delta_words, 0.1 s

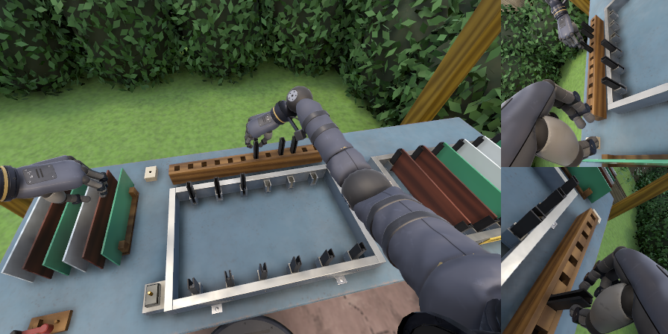R 19 535 557, -10 97 24, -98 -5 -21, 10, tips 15 29 124, 16 65 125, 7 43 74, -10 40 66, -21 39 59. L -357 418 274, -4 96 29, -82 14 -55, 18, tips 15 -31 124, 24 -63 125, 6 -63 126, -10 -40 66, -21 -39 60. Base. Camera 660, 0 76 65, 100 0 0

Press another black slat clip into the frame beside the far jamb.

R right 0 tipaway 0 close 1t500502500i500499500m500500499r500500500l500500500 L right 0 open 1t500500500i500500500m500500500r500500500l500500500 B500500500
